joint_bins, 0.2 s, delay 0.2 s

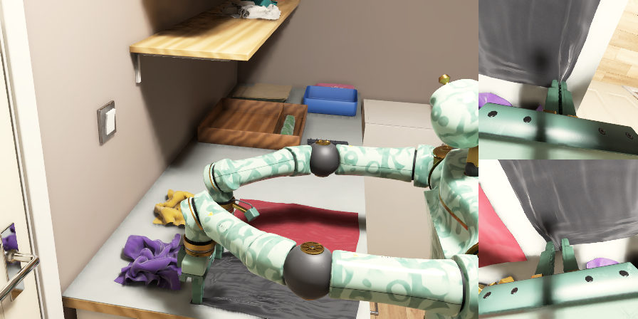R joints 102 11 -86 55 119 -109 80, 660 -98 14, 2 0 -100, 3 100 0, 14. L joints 105 7 -93 49 123 -105 74, 666 84 14, 3 1 -100, 1 100 2, 2. Torso joints 193. Base. Camera 428 983 740, 16 -91 -39, -98 -18 3

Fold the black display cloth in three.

128 128 129 128 128 128 127 14 128 128 128 128 128 128 128 7 128 128 128 128
